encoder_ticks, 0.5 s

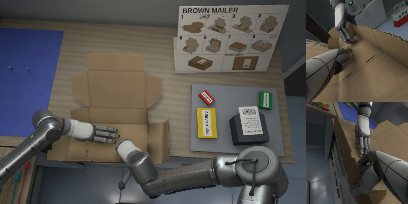R joints 68 38 -111 114 20 -49 82, 483 -16 883, -11 -10 -99, 73 67 -15, 59, tips 12 12 134, 25 86 135, 6 87 135, -11 90 131. L joints 28 37 -42 92 80 -63 -58, 559 154 839, 1 -8 -100, 0 100 -8, 38, tips 31 -107 98, 29 -154 104, 4 -167 109, -19 -156 105. Torso joints 873. Base. Camera 378 -117 1882, 33 2 -94, 6 -100 0
2818,2475,789,3347,2274,1496,2980,59,12,12,134,25,86,135,6,87,135,-11,90,131,2368,2471,1575,3091,2960,1333,1388,38,31,-107,98,29,-154,104,4,-167,109,-19,-156,105,873,0,0,2048

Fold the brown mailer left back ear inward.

2820,2466,781,3335,2294,1500,2972,64,12,14,134,25,94,136,6,94,136,-11,90,131,2302,2592,1641,3186,2991,1327,1431,34,30,-105,101,29,-154,105,7,-159,116,-19,-156,105,872,0,0,2048
